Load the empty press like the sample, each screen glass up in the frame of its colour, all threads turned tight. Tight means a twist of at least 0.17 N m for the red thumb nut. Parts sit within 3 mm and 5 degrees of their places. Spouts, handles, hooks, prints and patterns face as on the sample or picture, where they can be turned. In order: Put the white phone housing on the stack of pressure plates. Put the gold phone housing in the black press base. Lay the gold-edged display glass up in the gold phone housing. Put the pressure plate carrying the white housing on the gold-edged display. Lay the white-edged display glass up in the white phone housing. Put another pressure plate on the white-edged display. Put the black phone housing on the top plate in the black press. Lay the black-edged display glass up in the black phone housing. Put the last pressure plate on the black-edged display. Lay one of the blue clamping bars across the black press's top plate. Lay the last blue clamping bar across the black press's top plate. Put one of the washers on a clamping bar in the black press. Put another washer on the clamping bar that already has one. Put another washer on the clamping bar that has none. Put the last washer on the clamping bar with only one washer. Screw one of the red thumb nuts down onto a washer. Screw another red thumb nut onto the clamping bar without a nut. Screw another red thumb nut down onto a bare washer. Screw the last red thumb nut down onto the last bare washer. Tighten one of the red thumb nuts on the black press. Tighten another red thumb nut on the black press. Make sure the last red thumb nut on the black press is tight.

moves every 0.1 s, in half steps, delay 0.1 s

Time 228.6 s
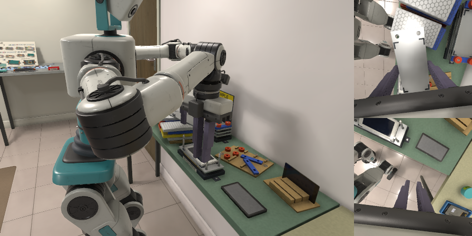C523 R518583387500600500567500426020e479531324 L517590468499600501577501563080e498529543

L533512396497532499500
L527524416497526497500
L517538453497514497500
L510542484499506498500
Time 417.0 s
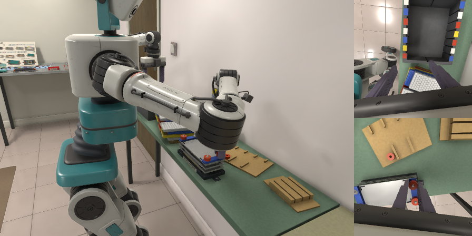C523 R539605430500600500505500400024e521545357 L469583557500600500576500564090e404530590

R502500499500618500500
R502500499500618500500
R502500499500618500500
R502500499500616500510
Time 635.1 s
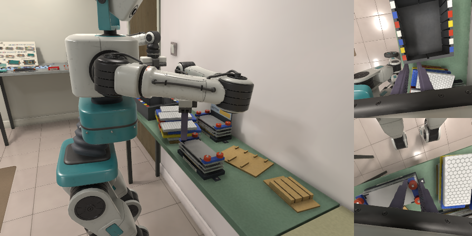C523 R508605463500600501492499600031e535539392 L469583557500600500589500545023e403530590

R500500500500384500500
R500500500500384500500
R499500498500384500500
R499500498500386500500
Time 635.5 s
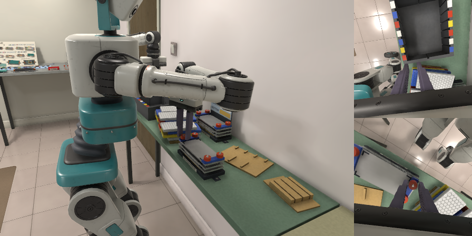C523 R508605463499600501418499558031e535538392 L469583557500600500590500545023e403530590

R500500500500400500500
R501500502500420500489
R500500500500450500500
R500500500500478500500
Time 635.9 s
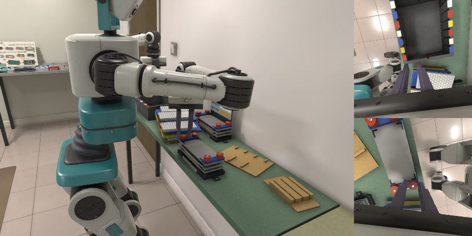C523 R508605463499600500401499488031e535537392 L469583557500600500590500545023e403530590

hold
hold
R500500500500500500500
hold
R500500500500500500494
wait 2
R500500500500532500500
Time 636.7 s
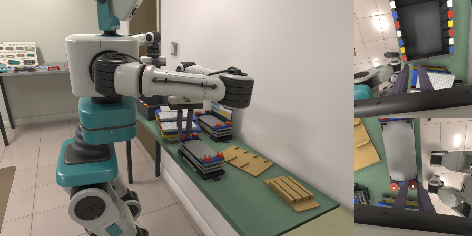C523 R508605463499600500403499478023e536537393 L469583557500600500590500545023e403530590

R500500500500568500500
R500500500500594500500e499498503
R500500500500608500500
R500500500500616500500
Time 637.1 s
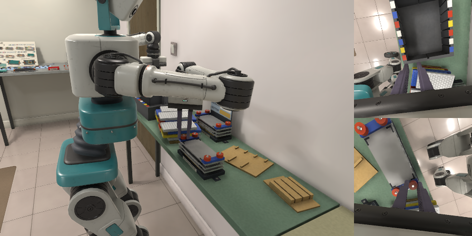C523 R508605463499600500402499521023e535537392 L469583557500600500590500545023e403530590

R500500500500618500500
R500500500500618500500
R500500500500618500500
R500500500500618500500
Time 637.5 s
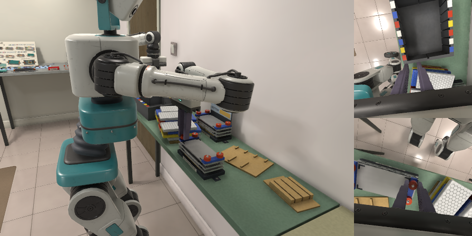C523 R508605463500600501453499588023e535539392 L469583557500600500590500545023e403530590

R500500500498618501500
R500500500498618501500e501500504
R500500500500618500500
R500500500500618500500
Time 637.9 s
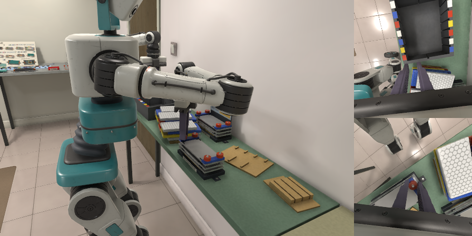C523 R508605463501600501539499592023e535540392 L469583557500600500590500545023e403530590

R500500500500618500500
R500500500500618500500
R500500500500618500500
R500500500500618500500
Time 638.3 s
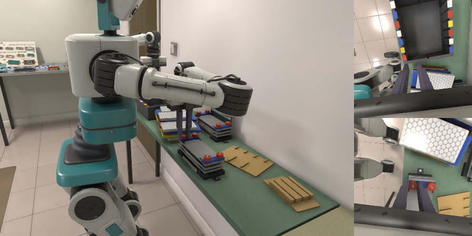C523 R508605463501600500596499528023e535542393 L469583557500600500589500545023e403530590

R500500500500618500500
R500500500500616500500
R500500500500616500500
R500500500500618500500e499506498
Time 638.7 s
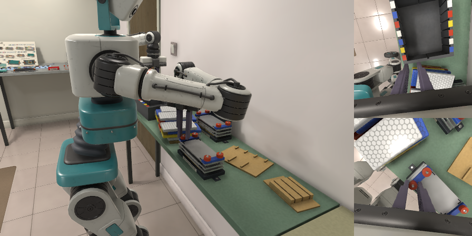C523 R508605463501600499583499444023e535545393 L469583557500600500590500545023e403530590

R500500500500618500500
R500500500500618500500
R500500500500618500500
R500500500500618500500
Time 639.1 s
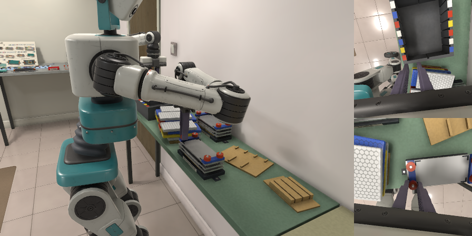C523 R508605463500600499510499400023e534547394 L469583557500600500590500545023e403530590

R500500500500616500510
R500500500500602500507
R500500500500580500500
R500500500500540500500
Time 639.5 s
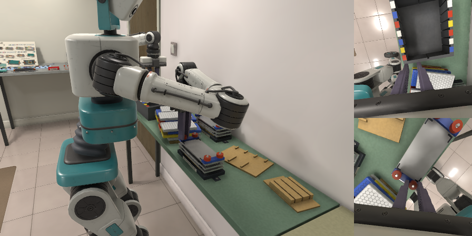C523 R508605463499600499432499426023e533550393 L469583557500600500590500545023e403530590

R500500500500500500500
R500500500500464500500
R500500500500436500500e504484501
R500500500500412500500
